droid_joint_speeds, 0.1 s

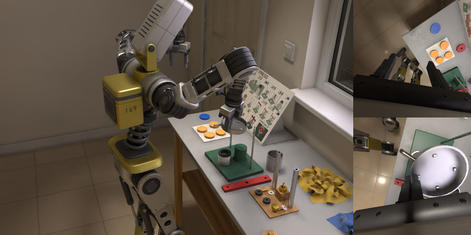R joints -32 141 24 132 -57 44 -60, 317 -187 227, -3 15 -99, 92 38 3, 3. L joints 96 73 -75 113 -80 108 77, 370 336 322, 0 0 -100, 58 -81 0, 70. Torso joints 466. Base. Camera -555 -1358 1074, 41 77 -48, 88 -48 -1

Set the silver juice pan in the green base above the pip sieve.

[-1.02, 0.08, 0.44, -0.57, -0.73, 0.26, -0.22, 1.00, 0.03, -0.01, 0.01, -0.04, 0.02, 0.04, -0.02, 0.36, -0.017, 0.000, 0.000, 0.00]
